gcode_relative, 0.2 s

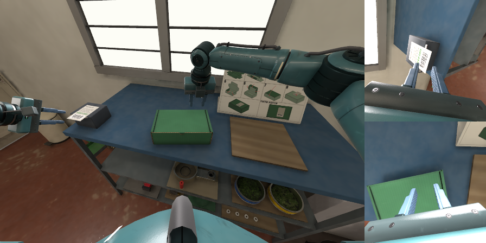R 584 -65 957, 26 -1 -96, 1 -100 1, 40. L 508 489 941, 74 -19 -65, -63 15 -76, 30. Base. Head 0 40. Camera 114 0 1248, 76 0 -64, 0 -100 0

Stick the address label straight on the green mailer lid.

T2 G91 G1 X0.5 Y1.1 Z-4.3 A-0.1 B-2.0 C6.0 S29.8
